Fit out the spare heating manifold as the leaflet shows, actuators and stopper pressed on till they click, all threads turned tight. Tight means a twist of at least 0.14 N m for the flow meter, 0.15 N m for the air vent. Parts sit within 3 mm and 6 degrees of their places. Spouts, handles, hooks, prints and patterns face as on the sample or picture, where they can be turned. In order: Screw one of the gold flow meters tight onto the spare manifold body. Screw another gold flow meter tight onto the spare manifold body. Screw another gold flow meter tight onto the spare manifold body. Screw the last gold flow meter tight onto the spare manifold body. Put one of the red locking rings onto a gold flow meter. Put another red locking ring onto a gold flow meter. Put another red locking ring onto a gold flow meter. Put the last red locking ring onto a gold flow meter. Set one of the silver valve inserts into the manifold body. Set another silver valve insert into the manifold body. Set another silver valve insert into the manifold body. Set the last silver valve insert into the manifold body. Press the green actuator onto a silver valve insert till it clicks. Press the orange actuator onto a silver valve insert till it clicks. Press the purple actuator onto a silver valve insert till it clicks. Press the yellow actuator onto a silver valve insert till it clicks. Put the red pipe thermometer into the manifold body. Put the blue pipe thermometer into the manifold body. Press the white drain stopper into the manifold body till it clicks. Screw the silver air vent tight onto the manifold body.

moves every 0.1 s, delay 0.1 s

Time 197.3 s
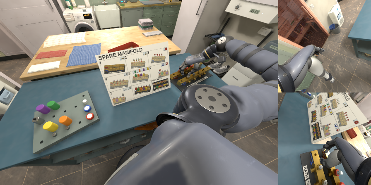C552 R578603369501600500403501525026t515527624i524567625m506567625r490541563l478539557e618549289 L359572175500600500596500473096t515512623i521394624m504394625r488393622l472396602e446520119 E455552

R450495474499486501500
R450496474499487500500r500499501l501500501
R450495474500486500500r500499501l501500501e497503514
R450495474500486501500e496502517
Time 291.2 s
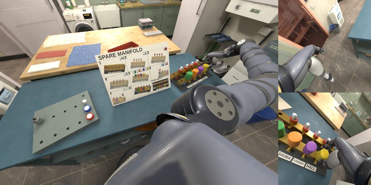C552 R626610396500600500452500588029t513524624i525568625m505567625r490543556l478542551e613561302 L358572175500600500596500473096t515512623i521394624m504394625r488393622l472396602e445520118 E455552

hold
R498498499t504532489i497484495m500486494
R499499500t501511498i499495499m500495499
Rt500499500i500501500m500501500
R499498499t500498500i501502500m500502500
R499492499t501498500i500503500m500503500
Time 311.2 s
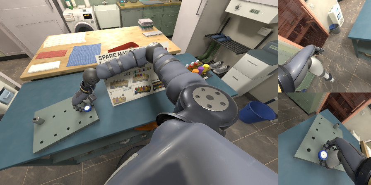C552 R424621314500600500408500461033t515522624i524570625m507569625r490540565l479539559e519560354 L359572175500600500596500473096t515512623i521394624m504394625r488393622l472396602e446520118 E455552

R501501500500536500500t502521494i499489497m499489496r500500497
R500501500500542500500r500500497l500500498
R499500500500547500500r500500497l500500498
R499500500500550500500r500500497l500500498
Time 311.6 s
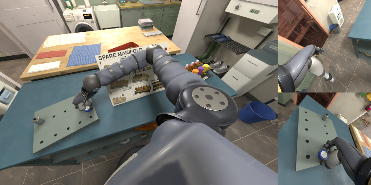C552 R424621314500600500401500510031t515524624i524569625m506569625r490540562l479540556e517563354 L359572175500600500596500473096t515512623i521394624m504394625r488393622l472396602e446520119 E455552

R500500500501552499500
R500500500501554499500r500501497l500501498e456515479
R500500499500554499500
R500500499500553499500e456502475
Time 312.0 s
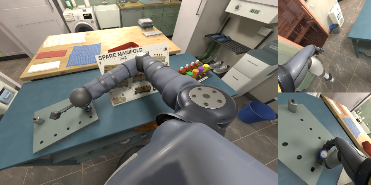C552 R424621314500600500436500577031t515523624i524569625m506569625r490540558l478540553e503570347 L359572175500600500596500473096t515512623i521394624m504394625r487393622l472396602e446520118 E455552

R501501499500551499500t501517496i498492498m500491497r500501499l500501499e458483478
R500500500501534499500t500507499i499497499m500497499r500501500l501500500e472480486
R500499500t500499500i500501500m500501500r500500501l500500501
Rt500498500i501502500m500502500r500499501l500499501e497494499
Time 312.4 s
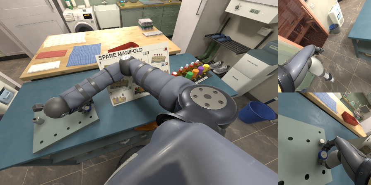C552 R424621314499600500498500600031t515523624i524569625m506569625r490541557l478541552e487567339 L359572175500600500596500473096t515512623i521394624m504394625r488393622l472396602e446520119 E455552

Rt500497500i500503500m500503500
R501500500500500500500t500497500i500504500m500504500
Rt500495500i500506500m500506500r500500502l501499502
Rr500498503l501498503
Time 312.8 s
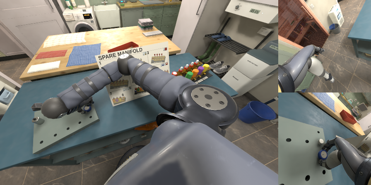C552 R424621314500600500500500600038t515520624i524573625m506573625r490541558l478540553e486565338 L359572175500600500596500473096t515512623i521394624m504394625r487393622l472396602e446520118 E455552

Rr500500505l501498503
Ri499501500r500500504l501499503
R500499500m501501500
R500493500r500500502l500500502e499490501
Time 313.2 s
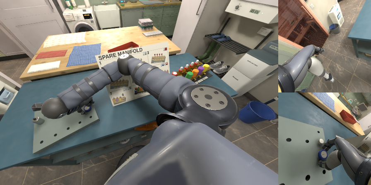C552 R425621314500600500500500600046t515516624i524577625m506577625r490540562l479538556e486565339 L359572175500600500596500473096t515512623i521394624m504394625r488393622l472396602e446520118 E455552

R500488500500498500500r500500502e499478503
R500490500500480500500e508470510
R500496500500460500500l500501501e525475520
R501499501499449500500e537487524 Le500500500
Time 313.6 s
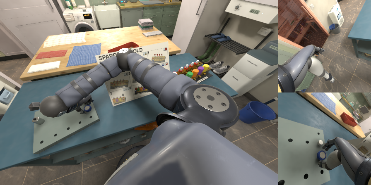C552 R424618314500600500495500600047t515516624i523578625m507578625r490540565l479538558e487557341 L359572175500600500596500473096t515512623i521394624m504394625r488393622l472396602e446520118 E455552

R501500501499447500500
R501501500500447500500
R500499500500447501500
R500500500500449501500e537491514
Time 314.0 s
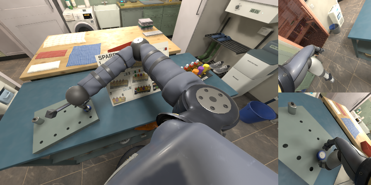C552 R424617313501600500422501563047t515516624i523578625m507578625r490540565l479539559e504553350 L359572175500600500596500473096t515512623i521394624m504394625r488393622l472396602e445520118 E455552

R501501500499452500500
R500500500499457500500
R499500501499464501500
R499500501499468501500
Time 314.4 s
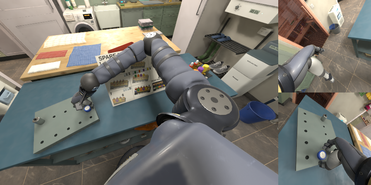C552 R425619313501600501400501504047t515516624i523578625m507578625r490540565l479539559e515549354 L359572175500600500596500473096t515512623i521394624m504394625r488393622l472396602e445520118 E455552

R499501501499473501500
R500505501500484501500
R500509500t500505500i500496500m500495500
R500508500e497501499
